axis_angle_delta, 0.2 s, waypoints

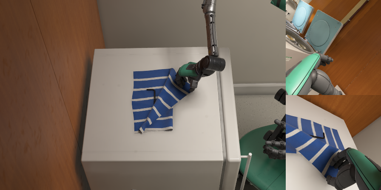R 383 -379 15, 1 1 -100, 17 -99 0, 28, tips 15 25 124, 21 68 125, 4 68 125, -12 69 122, -28 70 109. L 450 53 232, 34 -94 2, -90 -34 -27, 96, tips 15 12 123, 21 -106 124, 4 -106 125, -13 -107 122, -28 -104 102. Camera 1227 398 1518, -37 -47 -80, -73 68 -6

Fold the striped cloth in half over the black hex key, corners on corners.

right position: 0.0 -0.3 -0.2; rotation: -0.61 0.36 0.70 0.2; gripper: 1.5; thumb: 0.1 1.3 -0.3; index: 0.0 -0.5 -0.1; middle: 0.0 -0.2 -0.1; ring: 0.0 -0.5 0.0; little: 0.0 -0.5 0.0
left position: 0.0 0.0 0.0
